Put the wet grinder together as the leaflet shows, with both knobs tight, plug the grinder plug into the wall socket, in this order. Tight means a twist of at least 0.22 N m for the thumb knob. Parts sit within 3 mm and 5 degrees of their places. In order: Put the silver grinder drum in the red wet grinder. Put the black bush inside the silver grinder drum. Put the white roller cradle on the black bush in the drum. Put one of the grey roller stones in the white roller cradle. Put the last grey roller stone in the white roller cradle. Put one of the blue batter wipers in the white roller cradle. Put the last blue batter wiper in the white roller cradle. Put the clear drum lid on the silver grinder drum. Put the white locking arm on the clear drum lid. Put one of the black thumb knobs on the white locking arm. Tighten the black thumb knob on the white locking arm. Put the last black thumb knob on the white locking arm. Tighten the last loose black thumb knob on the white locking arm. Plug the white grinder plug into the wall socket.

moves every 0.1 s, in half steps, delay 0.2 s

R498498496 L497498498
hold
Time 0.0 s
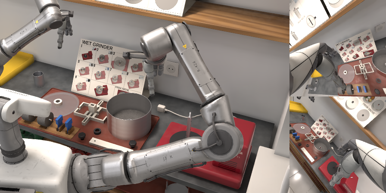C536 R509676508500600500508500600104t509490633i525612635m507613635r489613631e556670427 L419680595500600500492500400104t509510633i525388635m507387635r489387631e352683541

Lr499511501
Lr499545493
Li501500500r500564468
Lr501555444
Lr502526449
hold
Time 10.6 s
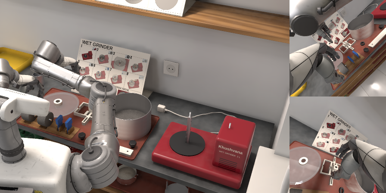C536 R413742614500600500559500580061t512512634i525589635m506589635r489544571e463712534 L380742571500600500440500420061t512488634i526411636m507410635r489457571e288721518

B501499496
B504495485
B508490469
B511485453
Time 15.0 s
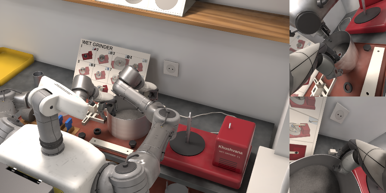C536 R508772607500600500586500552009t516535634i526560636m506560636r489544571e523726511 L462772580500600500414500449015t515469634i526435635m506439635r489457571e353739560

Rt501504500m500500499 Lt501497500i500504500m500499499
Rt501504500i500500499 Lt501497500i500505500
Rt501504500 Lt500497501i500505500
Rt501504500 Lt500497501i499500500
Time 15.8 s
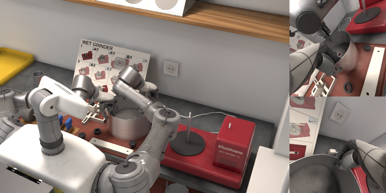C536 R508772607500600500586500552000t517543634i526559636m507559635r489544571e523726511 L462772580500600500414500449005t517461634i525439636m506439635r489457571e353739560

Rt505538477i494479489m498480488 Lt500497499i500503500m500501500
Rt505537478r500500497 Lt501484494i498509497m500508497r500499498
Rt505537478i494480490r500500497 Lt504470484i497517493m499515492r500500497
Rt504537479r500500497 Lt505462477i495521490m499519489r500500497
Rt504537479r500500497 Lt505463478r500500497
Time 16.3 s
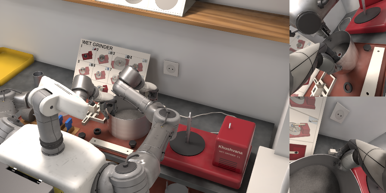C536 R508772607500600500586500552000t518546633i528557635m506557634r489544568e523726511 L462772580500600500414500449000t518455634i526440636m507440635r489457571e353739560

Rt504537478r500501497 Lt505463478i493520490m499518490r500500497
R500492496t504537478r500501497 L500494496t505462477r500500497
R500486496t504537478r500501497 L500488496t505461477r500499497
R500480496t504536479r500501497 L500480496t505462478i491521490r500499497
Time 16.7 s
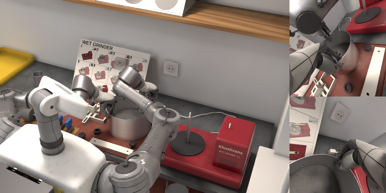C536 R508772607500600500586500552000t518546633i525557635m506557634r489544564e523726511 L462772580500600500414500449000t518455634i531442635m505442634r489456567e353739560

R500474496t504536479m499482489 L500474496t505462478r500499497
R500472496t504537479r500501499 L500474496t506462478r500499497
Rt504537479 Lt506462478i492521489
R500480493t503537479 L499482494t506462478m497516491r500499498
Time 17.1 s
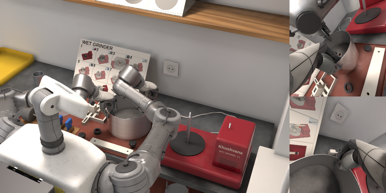C536 R508771607500600500586500552000t518546633i525557635m506557634r489546561e524726511 L462771580500600500414500449000t518454633i529442635m509442634r489455563e353738561

Rt503537479 Lt506462478i492522489r500499499
Rt503537479 Lt506462477i494521489m498517490r500499499
R500488496t503537479 L500488496t506462478
R502482494t503537479 L500482496t506462478
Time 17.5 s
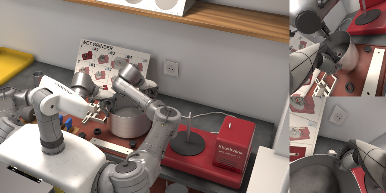C536 R508769607500600500586500552000t518546633i525557635m507557634r489546560e524725511 L462769580500600500414500449000t518454633i526442635m505442634r489454561e353737561

R503468492t503537479e497482505 L503470492t506462478
R507450490t503536479e502474504 L507452490t506462478i494521489
R517430485t503536479e511468502 L514432485t506462478
R527412477t503536479e524458496 L526414479t506462478
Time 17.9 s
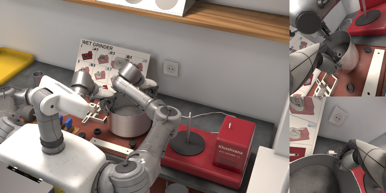C536 R508767607500600500586500552000t518546633i525557635m507557634r489546560e525723511 L462767580500600500414500449000t518454633i526442635m505442634r489454560e353736562

R537398469t502537479e533450493 L537398469499500502500t506462478
R546388463t502536479e539444487 L544390464t506462478
R552384460t502536479e539442487 L549388461t505462478
R555386459t502536479e540446483 L553388458t505462478
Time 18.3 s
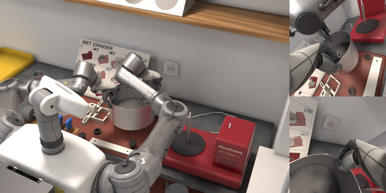C536 R513752604500600500586500552000t518545633i525557635m507557634r489546560e531716510 L467752576500600500414500449000t518454633i526442635m505442634r489454560e360728566

R557390456t502537479m499483490 L555392455t505462478i494522489
R562394452t502537479e546424470 L559396453t505462478
R570402447t502536479m499482490e557404453 L567404448t505462478i494522489
R579410441t502536479m500482489e560402441 L576414442t505462478
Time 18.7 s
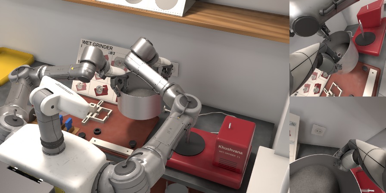C536 R524730596500600501585500552000t518545633i525557635m506557634r489546560e541705505 L478730569500600500414499449000t518454633i526442635m505442634r489454560e376715571

R583424437t501537479e559432438 L582428436t505462478
R587436435t501537479e555460440 L585440436t505462478
R586454437t501536479e551480443 L582456436t505462478i494522488
R582466439t501536479e549492443 L580468440t505462478
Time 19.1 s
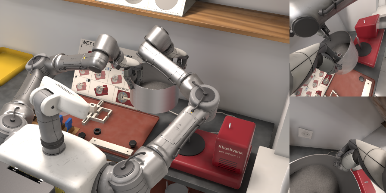C536 R540713585500600501585499552000t518545633i525557635m506557635r489546560e555688493 L494713558499600499414499449000t518454633i526442635m505442634r489454560e397702572

R579476441t501537479e546496444 L576476442t505463478
R576482442t501537479e543502445 L572486444t505462479
R571488446t501537479e537508450 L568492446t504463479
R566494450t501537479e532510454 L561498449t504463479
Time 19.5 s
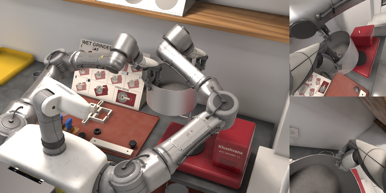C536 R558708573500600500585500552000t518545633i525557635m506557635r489546560e567685479 L512707545499600499414499449000t518454633i526442635m505442634r489454560e417694567

R552502460t500536479e525510461 L549504458t504462478
R537508469t500537479m499483490e517508473 L533512471t504463478
R519514481t500537479e512512482 L516516482t504463478i495523488
R505518492t500537479e506514494 L504522491t504463478
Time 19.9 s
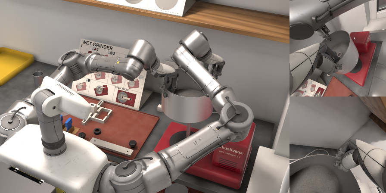C536 R572708563500600500585500552000t518545633i525556635m506557635r489546560e575687467 L526708535499600500414499449000t518454633i526442635m505442634r489454560e432692561

R500520496t500537479e504514498 L497522498t504463479
R497518498t500537479i496481491 L494520498t504463479i496522489
R497510498t500537479 L494514498t503463479
R497502498t500537479 L494506498t503463479
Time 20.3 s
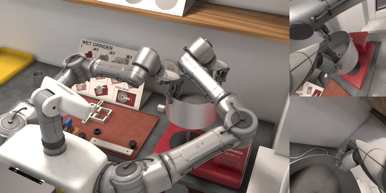C536 R576714560500600500585500552000t518545633i525556635m506557635r489546560e577689463 L530714533499600500414499449000t518454633i524442635m505442634r489454560e434695560

R495496497t499537479i497481490 L492498497t503463479i494523488m500518489
Rt499537479 L491494499t503463479
Rt499537479 Lt503463479m500517490
Rt499537479 Lt503463479m498515492
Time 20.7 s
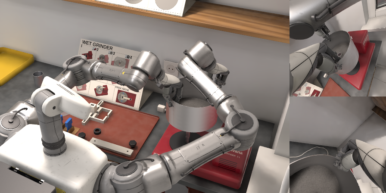C536 R576717560500600500585500552000t518545633i524556635m506557635r489546560e578691463 L530717532499600500414499449000t518454633i526442635m506442634r489454560e434697560

Rt499537479 Lt503463479
R497490498t499537479 L494492498t503463479m501518489
Rt499537479i496482491 Lt503462479m504521487
Rt498537479 Lt503462478m503520487
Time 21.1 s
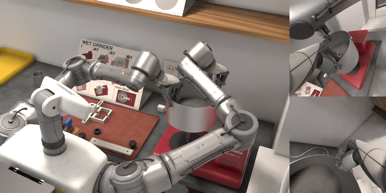C536 R576718560500600500586500552000t518545633i524556635m506556635r489546560e578691463 L530717533499600500414499449000t518455634i526442635m501442634r489454560e434697561

Rt498537479 Lt503463479m500518490
R494490498t499538478i493485493 L491494499t503462479m499515491
R491494499t499538478i493486493 L488498500t503462479
R489500498t499538478i494484492 L487500501t503463479m497514493
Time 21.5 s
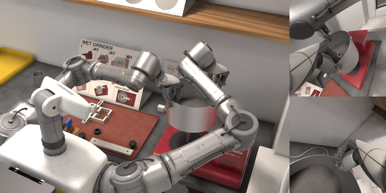C536 R576718560500600500586500552000t518544634i529555634m506556634r489546560e578691463 L530717533499600500414499449000t518455634i526442635m507443634r489454560e434697560

R491502499t499538478i497482491 L488502500500500500500t503463479m497513493
R493500500t498538478i494484492 L491502499t503462479m498515492
R496500500t498538478 L494504498t503462479m501518489
R495500497t498538478i496483491 L494504498t503463479m497514492
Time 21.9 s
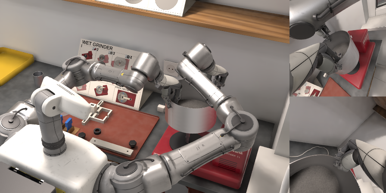C536 R575719560500600500586500552000t518544634i525556635m506556634r489546560e578692463 L529719533499600500414499449000t518455634i526442635m504442634r489454560e434699561

R495498497t498538478i493486493m499485490 L494500498t503462479m497513493
Rt498539478 Lt503462478m499516491
Rt499539478i492486493 Lt503462478m501517490
Rt499539478m500485490 Lt503462479m498515492
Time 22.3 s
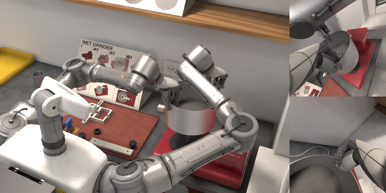C536 R575722560500600500586500551000t517544634i529555634m506556634r489546560e578693463 L529721533499600500414499449000t518455634i526443635m505442634r489454560e433700561

Rt499539478i492485493 Lt503462479m498514492
R495502497t498538478i494483491m500484490 L495504497t503462478m499515491
R495522497t498538478i496482491 L495524497t503462478m496512493
R497542498t498538478 L495542497t503462479m498514492
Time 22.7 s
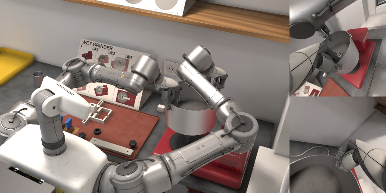C536 R575722561500600500586500552000t518544634i525556635m505556634r489546560e578693463 L529721533499600500414499449000t518455634i526442635m509443634r489454560e433700561

R496552500t498538478i493484492m499485491 L494554498t503462478m502518489
R495556497t498538478i496482491e504530498 L495558497t503462479m500517490
R495556497t498538478e504532498 L495558497t503463479m497513493
R495554497t498538479i498481491e503532499 L495558497t503462479m498514492
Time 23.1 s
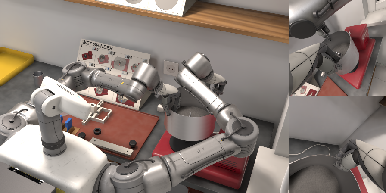C536 R575731561500600500586500552000t518544634i523556635m506556634r489546560e579699462 L529731533499600500414499449000t518455634i526442635m509443634r489454560e432707562

R495556497t498538479e502532501 L495556497t503462478m499515491
R495552497t497538478i497482491e501532503 L495554497t503462478m500516490
R495546497t497538478i495483491e500528504 L495548497t503461478m504520487
R495532497t497538478 L495534497t502462478m502519489
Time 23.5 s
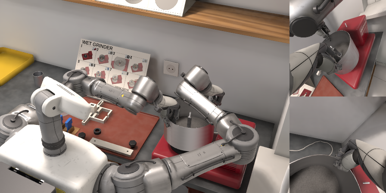C536 R575746561500600500586500552000t518544634i526556635m506556634r489546560e580705461 L529745533499600500414499449000t518455634i526443635m501442634r489454560e431716562

R495518497502500501500t497538478 L495518497t502462478m500515491
R495508497t497538478i494484492 L495510497t502462478m499514492
R495506497t497538478 L495508497t502462478
R497500498t497538478 L496504500t502462478m501516491
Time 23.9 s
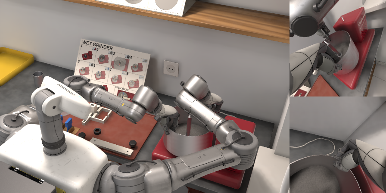C536 R575755561499600500586500552000t518544634i528555634m506556634r489546560e580710461 L529755533499600500414499449000t518455634i526443635m506443634r489454560e430722562

R497498498t497538478i495482491 Lt502462478m500515492
Rt497537479 Lt502462478i494523488
Rt497537478 Lt502462478
R497490501t497538478i494483492 L497492501t502462478m501517490
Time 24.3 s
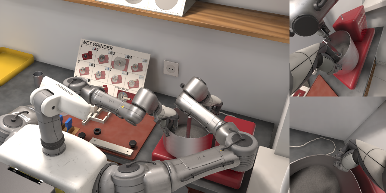C536 R575757560499600501586500552000t518545633i525556635m506556634r489546560e580711460 L529757533499600500414500449000t518455634i526443635m505443634r489454560e430724562

Rt497538478 Lt502462478i495522488
R497492498t497538478 Lt502461478m501516491
Rt496538478i495483491 Lt502461478m499513493
R497492498t496538478 Lt502461478m499512494
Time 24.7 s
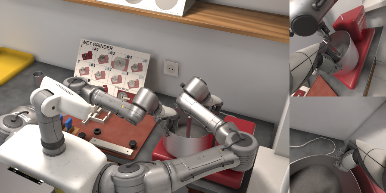C536 R575757561499600500586500552000t518544633i526556635m506556634r489546560e580711461 L529756533499600500414499449000t518455634i525443635m507443633r489454560e430724562

R497490498t496537479i496482491 L497490498t502462478
Rt496537478i498481490 Lt502462478m497510495
Rt496537478 Lt502462478
Rt496538479i498481491 Lt502462478
